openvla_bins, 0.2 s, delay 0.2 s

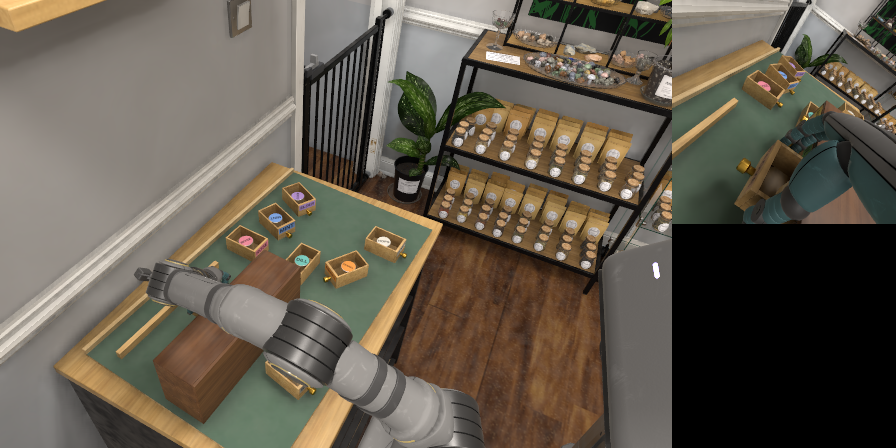R -267 149 1003, -24 63 74, 53 -55 65, 67, tips 13 -1 105, 18 78 105, 3 78 106. Base. Camera 939, 7 -73 -68

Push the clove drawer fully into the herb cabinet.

110 122 134 128 128 128 210 127 128 128 128 128 128 128 128 128 128 128 128
